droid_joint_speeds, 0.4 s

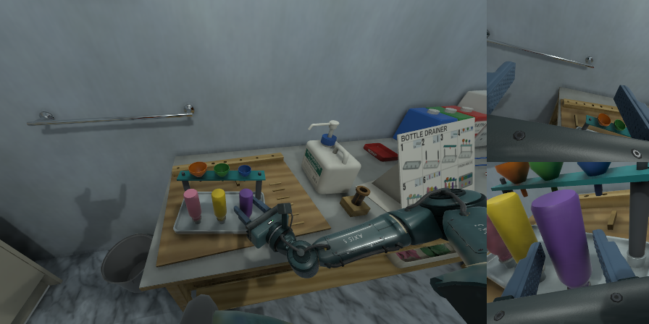R joints 62 51 -111 126 -46 -62 -70, 452 -98 98, 91 41 -11, 41 -91 0, 54. L joints 54 81 22 139 -95 89 48, 323 314 525, 98 -11 -17, -10 -99 7, 110. Torso joints 351. Base. Head -12 36. Camera 115 -18 514, 79 -17 -59, -21 -98 0

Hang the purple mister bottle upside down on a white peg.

[0.05, 0.15, 0.01, 0.24, 0.06, -0.03, -0.11, 0.51, 0.00, 0.00, 0.00, 0.00, 0.00, 0.00, 0.00, 0.00, 0.000, 0.000, 0.000, 0.000, 0.00, 0.00]
